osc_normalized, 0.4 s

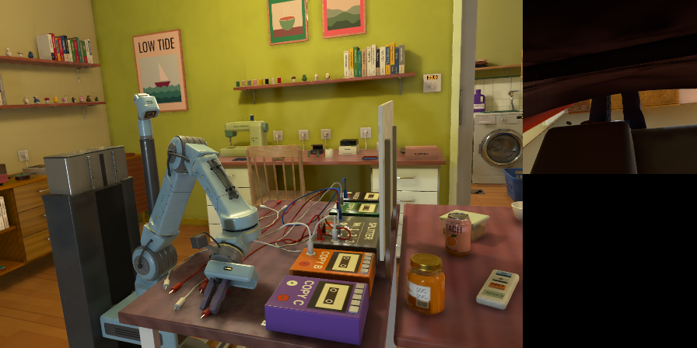R 485 -385 14, -4 -82 -57, 100 -4 -2, 11. Base. Camera 853 -972 392, -37 91 -19, 93 36 -7

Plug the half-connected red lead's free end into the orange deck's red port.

[0.039, 0.010, 0.239, 0.154, -0.062, -0.062, 0.99, 0.000, 0.000, 0.000]
